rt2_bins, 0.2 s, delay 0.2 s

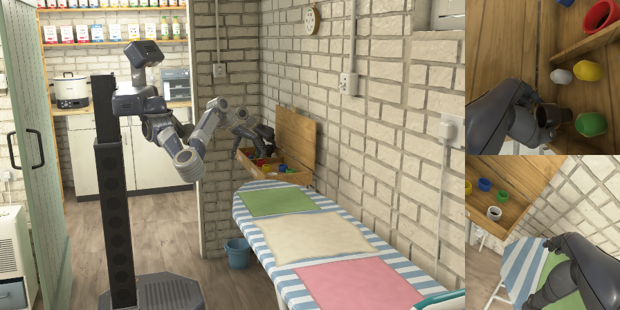R 423 -265 177, 0 0 -100, 100 0 0, 96, tips 15 -12 123, 21 106 124, 4 106 125, -13 107 122, -28 104 102. L 700 290 58, 38 32 -86, -64 77 0, 26, tips 15 -18 124, 15 -73 125, 6 -45 63, -10 -42 56, -22 -42 51. Base. Camera -20 -1925 651, 22 94 -26, 97 -23 -3

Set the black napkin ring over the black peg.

0 128 128 128 128 128 128 0 128 128 128 128 128 128 128 128 128 128 128 128 128 128 128 128 128 124 128 128 128 226 128 128 128 128 128 128 128 128 128 128 128 128 128 128 128 128 128 128
